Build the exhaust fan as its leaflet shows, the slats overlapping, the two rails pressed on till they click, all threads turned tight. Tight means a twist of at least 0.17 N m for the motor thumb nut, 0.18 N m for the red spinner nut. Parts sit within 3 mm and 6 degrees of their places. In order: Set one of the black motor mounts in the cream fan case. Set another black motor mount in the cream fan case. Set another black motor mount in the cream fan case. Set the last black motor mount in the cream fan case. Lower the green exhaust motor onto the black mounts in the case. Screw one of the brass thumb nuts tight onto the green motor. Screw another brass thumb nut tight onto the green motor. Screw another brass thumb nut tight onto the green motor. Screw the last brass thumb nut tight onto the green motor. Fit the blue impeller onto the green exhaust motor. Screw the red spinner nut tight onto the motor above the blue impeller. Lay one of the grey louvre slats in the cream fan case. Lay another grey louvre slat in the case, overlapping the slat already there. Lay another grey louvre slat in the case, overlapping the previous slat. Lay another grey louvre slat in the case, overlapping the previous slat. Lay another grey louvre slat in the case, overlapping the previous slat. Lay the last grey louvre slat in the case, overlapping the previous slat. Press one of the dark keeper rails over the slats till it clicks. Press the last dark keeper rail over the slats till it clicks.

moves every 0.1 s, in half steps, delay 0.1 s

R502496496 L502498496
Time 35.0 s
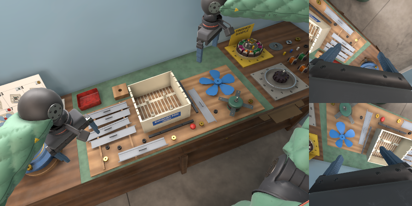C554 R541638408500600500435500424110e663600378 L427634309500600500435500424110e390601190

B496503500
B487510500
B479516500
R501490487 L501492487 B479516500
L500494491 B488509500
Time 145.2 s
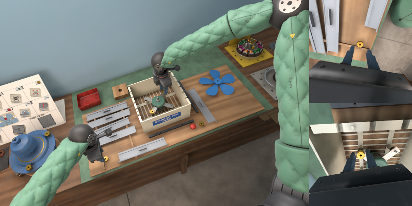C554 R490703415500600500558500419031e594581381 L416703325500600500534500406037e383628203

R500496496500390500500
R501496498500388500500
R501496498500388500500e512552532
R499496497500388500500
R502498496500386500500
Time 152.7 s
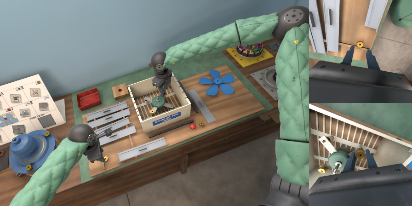C554 R490703415500600500554500584031e607603393 L416703325500600500534500406037e383628203

R501496498500390500500
R499498497500392500500
R502498496500392500500e493532515
R501496498500388500500
R501496498500388500500e491530514
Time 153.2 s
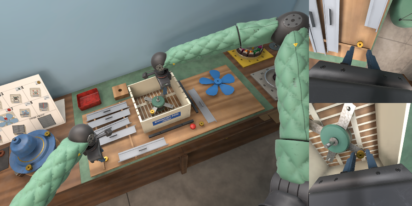C554 R490703415500600500457500591031e610609396 L416703325500600500534500406037e383628203

R501496498501388498500
R499496497500390500500e492528512
R500496496500390500500
R502498496500390500500
R501496498500390500500e489524510
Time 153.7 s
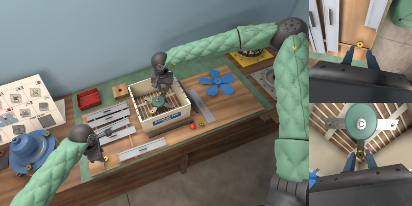C554 R490703415500600500400500509031e612616398 L416703325500600500534500406037e383628203

R501496498500388500500
R501496498501386498500e489524510
R500496496501394498500
R499496497500428500500
hold
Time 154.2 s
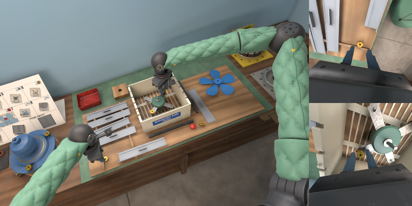C554 R490703415500600500441500419031e613621399 L416703325500600500534500406037e383628203

hold
R502498496500500500500
hold
R501496498500502500469
R501496498500514500500e480490500
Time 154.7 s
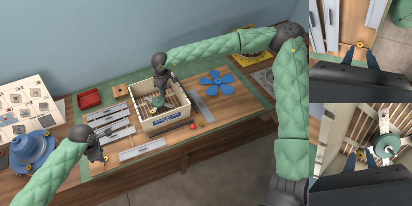C554 R490703415500600500453500412031e614621399 L416703325500600500534500406037e383628203

R501496498500530500500e477472494
R501496498502560501500
R501496498502590501500
R501496498500606500500
R501496498500610500500e473480496
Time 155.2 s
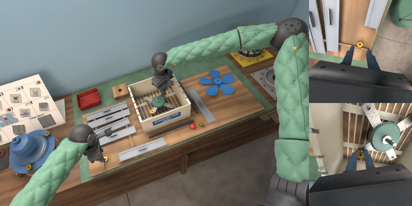C554 R490703415499600501420500440022e612615397 L416703324500600500534500406037e383628203

R499496497500610500500
R499496497500612500500e476480495
R501496498500610500500
R501496498502612501500e475478493
R499496497502610501500
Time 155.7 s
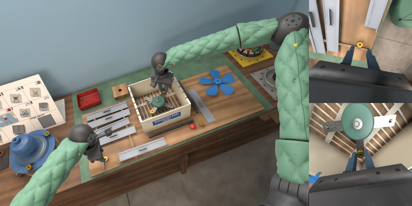C554 R490703415500600500408500539022e610608395 L416703325500600500534500406037e383628203

R499496497502612501500
R499496497502608501500e474482495
R499496497502602501500e480494500
R499496497501602503500
R499496497501608503500
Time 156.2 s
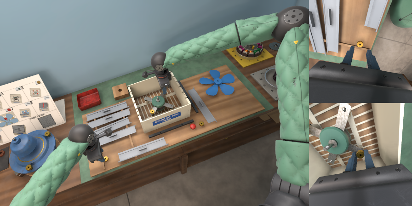C554 R490703415501600500484500599022e607602392 L416703325500600500534500406037e383628203

R499496497502612501500e464470488
R499496497500612500500
R499496497500610500500
R499494497502612501500
R501494498502612501500e453462478
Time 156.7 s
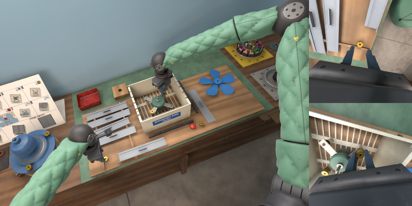C554 R490703414500600500576500565022e602592388 L416703325500600500534500406037e383628203

R501494498500610500500
R501494498500612500500
R501494498500610500500
R501494498501612498500e436460466
R501494498503610499500e440470472
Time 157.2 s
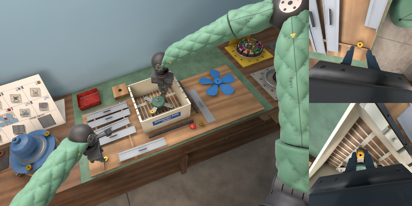C554 R490704414499600500594500466022e592579379 L416703325500600500534500406037e383628203

R501494498503612499500e457486484
R501494498500612500500e473502501
R501494498500582500500e483510508
R501494498500538500500
hold
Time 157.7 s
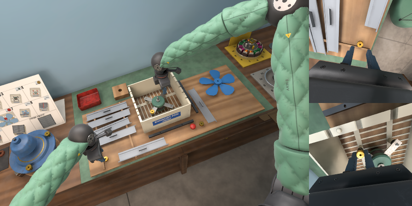C554 R490704415500600500527500404022e586573374 L416703325500600500534500406037e383628203

hold
R501496498500484500510e505530527
R501496498500464500509e524550544
R501496498500434500500e531560547
R501496498500404500500
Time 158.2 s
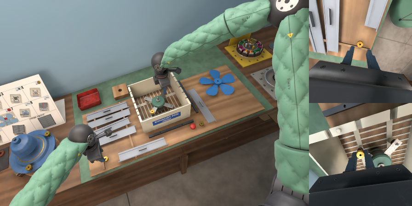C554 R490704415500600500535500406026e590577378 L416703324500600500534500406037e383628203

R502498496500390500500
R500496496500388500500e521560540
R499496497500388500500
R501498498500388500500
R502498496500388500500e508552530
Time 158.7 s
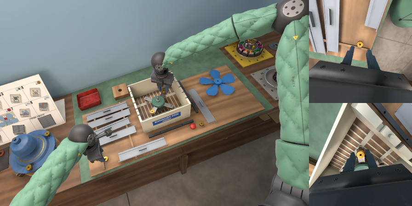C554 R490703415500600500597500476031e601591387 L416703324500600500534500406037e383628203

R502496496500388500500
R501496498500388500500e504548526
R499496497500390500500
R499498497500394500500e491524514
R501496498502396501500
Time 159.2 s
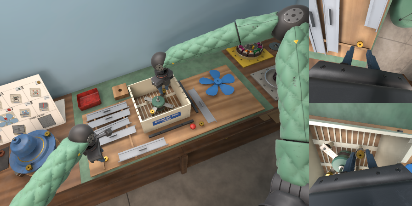C554 R490703415500600500570500571031e607602392 L416703325500600500534500406037e383628203

R500496496502394501500
R502498496500392500500e497536516
R501496498501388498500
R501498498501392498500e495534515
R499496497500390500500
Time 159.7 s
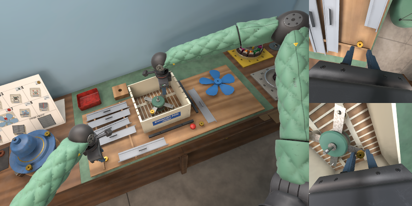C554 R490704415500600501477499597031e610608395 L416703325500600500534500406037e383628203

R502496496498388499500
R501494498500388500500e492528512
R499496497500390500500
R501498498500390500500e488526512
R501496498501386498500
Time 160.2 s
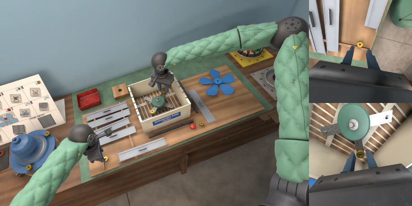C554 R490703415500600500405500530031e612615397 L416703324500600500534500406037e383629203

R502498496500388500500e491526511
R500496496500388500500
R501496498500388500500e490522508
R499496497501394498500
R501498498501426498500
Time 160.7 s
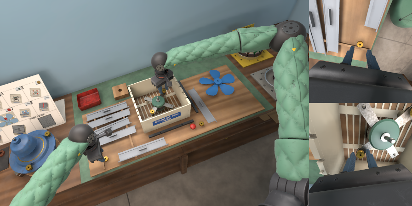C554 R490703415500600500426500433031e614620399 L416703325500600500534500406037e383628203

R499496497500470500500
R502496496
hold
hold
hold
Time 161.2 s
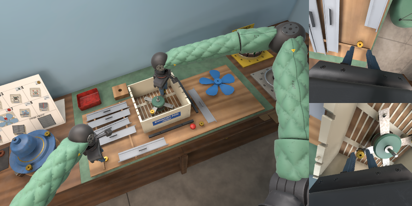C554 R490704415500600500453500412031e614621399 L416703325500600500534500406037e383628203

R499496497500516500469e480490500
R499496497500536500500e476474495
R501494498502568501500
R501494498502596501500
R501494498500608500500
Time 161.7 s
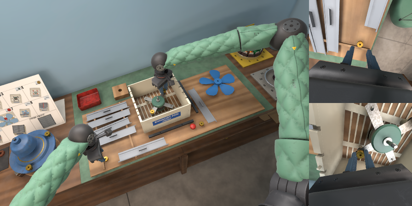C554 R490704415500600501424500435022e612616398 L416703325500600500534500406037e383628203

R501494498500612500500e476482495
R499494497500612500500
R499494497502614501500
R499494497502612501500e474478495
R499494497502608501500
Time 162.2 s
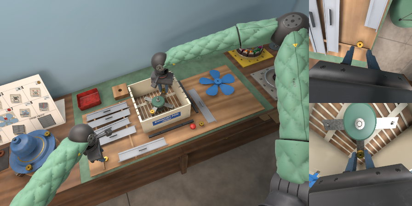C554 R490704415500600500406500534022e610609395 L416702325500600500534500406037e383628203

R501494498502610501500
R499494497502612501500
R499494497502608501500e478488496
R499494497501602503500
R499494497501604503500e478486496
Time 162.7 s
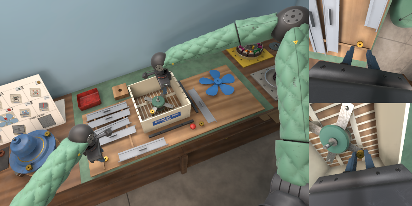C554 R490704415501600500479500598022e607602393 L416703324500600500534500406037e383629203

R499494497502608501500
R499494497502612501500
R499494497502612501500e461466484
R499494497500612500500
R501494498500612500500
